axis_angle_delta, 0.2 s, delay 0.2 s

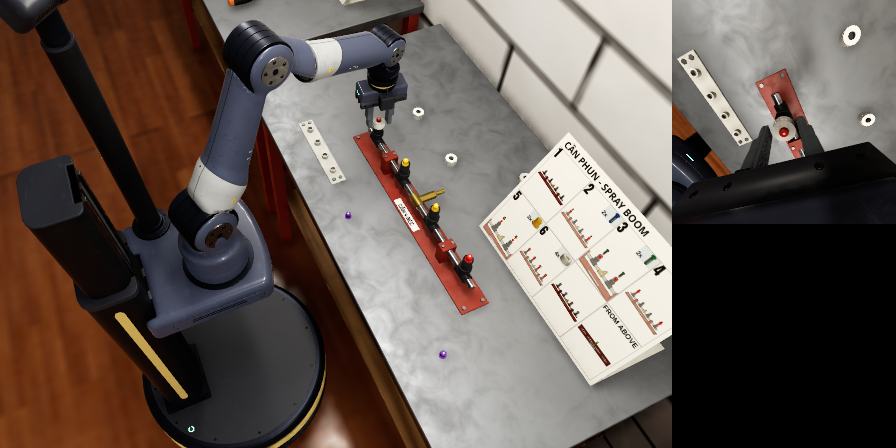R 534 140 120, 0 0 -100, 99 -12 0, 38. Base. Camera 57 -695 1130, 22 50 -84, 92 -40 0

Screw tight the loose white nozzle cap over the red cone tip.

position: 0.0 0.0 0.1; rotation: 0.00 0.00 1.00 55.1
base: 0.0 0.0 0.0
